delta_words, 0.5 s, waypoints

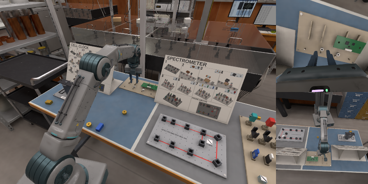R -34 530 792, 1 100 0, 99 -1 -11, 30. Base. Camera 595, -1 62 78, 100 1 0

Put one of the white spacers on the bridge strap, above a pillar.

R down 12 B500500500
